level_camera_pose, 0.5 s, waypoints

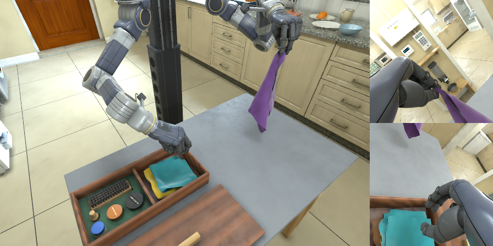R -44 518 471, 10 100 1, 99 -10 3, 28, tips 15 25 124, 24 68 125, 6 68 125, -10 40 66, -22 39 60. L 319 267 676, 9 85 -52, -14 53 84, 0, tips 15 -44 125, 25 -52 126, 6 -47 126, -10 -43 56, -22 -42 51. Base. Camera 654, -2 65 76, 100 3 0
R489629368510600501599490503028t500500500i500500500m500500500r500500500l500500500 L580567419509585448486553584000t500500500i500500500m500500500r500500500l500500500 B500500500

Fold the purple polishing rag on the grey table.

R503627375511597522598494480028r500500499 L580567420497585447504553585000t501485494i497508496m500506497
